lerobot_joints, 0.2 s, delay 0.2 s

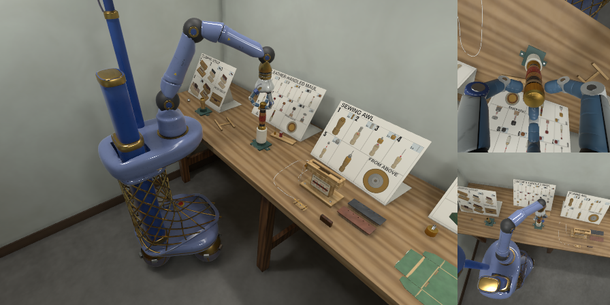R joints 19 22 -15 95 7 64 -121, 455 -238 1033, 0 1 -100, 10 99 1, 39, tips 0 -27 133, 24 14 132, -24 14 132. Torso joints 534. Base. Camera -375 -1141 1659, 45 66 -60, 82 -58 -3
{"j1.pos": 19.4, "j2.pos": 21.7, "j3.pos": -15.3, "j4.pos": 95.1, "j5.pos": 6.7, "j6.pos": 64.3, "j7.pos": -120.7, "grip.pos": 27, "thumb_x.pos": 0.0, "thumb_y.pos": -27.4, "thumb_z.pos": 132.7, "index_x.pos": 23.6, "index_y.pos": 13.7, "index_z.pos": 132.1, "middle_x.pos": -24.1, "middle_y.pos": 13.9, "middle_z.pos": 132.3, "t1.pos": 533.9, "forward.pos": 0.0, "left.pos": 0.0, "turn_left.pos": 0.0}

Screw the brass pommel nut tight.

{"j1.pos": 21.6, "j2.pos": 21.5, "j3.pos": -12.4, "j4.pos": 94.9, "j5.pos": 5.4, "j6.pos": 64.6, "j7.pos": -148.3, "grip.pos": 27, "thumb_x.pos": 0.0, "thumb_y.pos": -27.3, "thumb_z.pos": 132.8, "index_x.pos": 23.0, "index_y.pos": 13.0, "index_z.pos": 132.0, "middle_x.pos": -24.4, "middle_y.pos": 13.8, "middle_z.pos": 131.7, "t1.pos": 533.2, "forward.pos": 0.0, "left.pos": 0.0, "turn_left.pos": 0.0}
